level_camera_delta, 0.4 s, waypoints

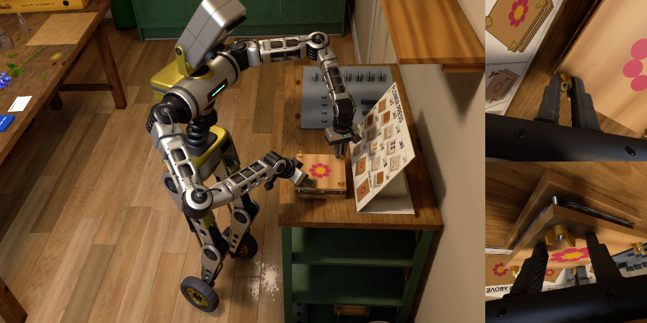R 129 1180 1214, 51 76 41, -62 0 78, 46. L 275 1180 1331, 1 100 0, -97 1 -22, 13. Base. Camera 1253, -5 67 74, 100 8 0

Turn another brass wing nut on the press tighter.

R499510500499501502501 L500500500500525500487 B500500500
